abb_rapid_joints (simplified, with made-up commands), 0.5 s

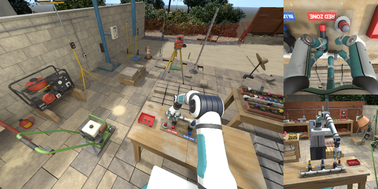R joints -15 58 79 0 43 -20, 667 168 131, 0 0 -100, 81 58 0, 46, tips 0 -31 146, 29 -10 147, 18 25 146, -18 25 147, -29 -10 147. Torso joints 893. Base. Camera 20 220 982, 67 28 -69, 39 -92 0
MoveAbsJ [-15.4,58.0,78.7,0.3,43.0,-20.4], v10, fine, tool0;
g_MoveTo 45.7;
Set_thumb [0.0,-30.9,146.3];
Set_index [29.4,-9.7,146.7];
Set_middle [18.1,24.6,146.5];
Set_ring [-18.1,25.3,146.6];
Set_little [-29.2,-9.7,146.6];
Set_torso [892.6];
Set_base [0.0,0.0,0.0];

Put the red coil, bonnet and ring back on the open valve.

MoveAbsJ [-20.4,55.7,84.6,0.5,39.4,-15.5], v150, fine, tool0;
g_MoveTo 46.2;
Set_thumb [0.0,-31.5,146.6];
Set_index [29.1,-9.8,146.5];
Set_middle [18.0,24.4,146.7];
Set_ring [-18.1,25.2,147.0];
Set_little [-28.7,-9.7,146.7];
Set_base [-0.1,0.0,0.0];
